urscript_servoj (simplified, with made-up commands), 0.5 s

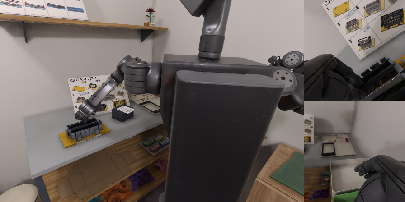R joints -40 67 66 140 106 -72 35, 325 -268 359, -11 51 -85, 98 18 -2, 81, tips 13 -10 103, 18 89 104, 3 90 105, -11 90 102, -24 88 86. L joints 89 16 133 108 -13 -61 -117, 341 589 77, 17 15 -97, -63 -74 -22, 0, tips 13 -33 104, 20 -45 106, 6 -47 105, -8 -34 53, -18 -34 48. Torso joints 786. Base. Camera -426 125 578, 91 7 -40, 9 -99 4
right: servoj([-0.7038, 1.1781, 1.1474, 2.4519, 1.8479, -1.2603, 0.6138])
right: rq_move(0)
right: set_thumb([0.013, -0.010, 0.103])
right: set_index([0.018, 0.089, 0.104])
right: set_middle([0.003, 0.090, 0.105])
right: set_ring([-0.011, 0.090, 0.102])
right: set_little([-0.024, 0.088, 0.086])
left: servoj([1.5564, 0.2803, 2.3258, 1.8825, -0.2196, -1.0591, -2.0461])
left: rq_move(254)
left: set_thumb([0.013, -0.033, 0.104])
left: set_index([0.020, -0.045, 0.106])
left: set_middle([0.006, -0.047, 0.105])
left: set_ring([-0.008, -0.034, 0.053])
left: set_little([-0.018, -0.034, 0.048])
set_torso([0.786])
set_base([0.000, 0.000, 0.0000])

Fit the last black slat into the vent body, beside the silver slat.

left: servoj([1.5235, 0.2894, 2.3397, 1.8233, -0.2049, -1.0298, -2.0390])
left: rq_move(255)
left: set_thumb([0.013, -0.036, 0.104])
left: set_index([0.020, -0.043, 0.106])
left: set_middle([0.005, -0.045, 0.104])
left: set_ring([-0.008, -0.034, 0.052])
set_base([0.000, 0.000, 0.0003])
